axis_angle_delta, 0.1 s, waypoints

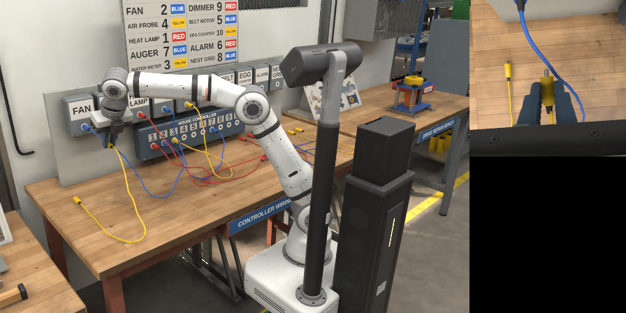R 510 440 194, 44 0 -90, -1 -100 0, 14. Base. Camera -616 932 661, 68 -61 -40, -67 -75 1

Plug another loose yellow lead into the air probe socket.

position: 5.3 -7.1 3.3; rotation: -0.04 -1.00 -0.08 0.9; gripper: 0.0
base: 0.0 0.0 0.0
